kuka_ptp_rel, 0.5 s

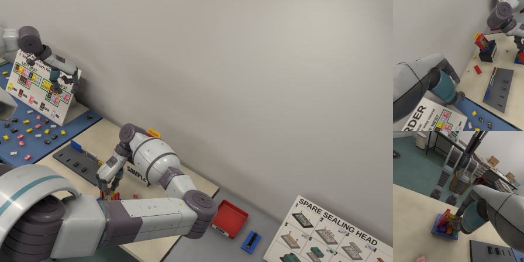R joints 74 30 -85 99 105 -92 -100, 468 -20 94, -6 0 -100, -97 22 5, 1, tips 22 40 153, 25 68 155, 9 56 81. L joints 91 77 -80 112 92 -54 -7, 618 356 319, 0 0 -100, -76 65 0, 16, tips 22 -32 153, 23 -84 155, 9 -54 93. Torso joints 547. Base. Camera -224 -643 1274, 69 30 -66, 53 -83 17

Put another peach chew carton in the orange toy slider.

R: GRIP(3.0)
R: SET_thumb({thumb_x -1.2, thumb_y -7.0, thumb_z 1.8})
R: SET_index({index_x -0.9, index_y 7.3, index_z 2.0})
L: GRIP(12.3)
L: SET_thumb({thumb_x 0.1, thumb_y -2.6, thumb_z 0.0})
L: SET_index({index_x 0.1, index_y 2.5, index_z -1.2})
L: SET_middle({middle_x 0.0, middle_y 0.5, middle_z 1.2})
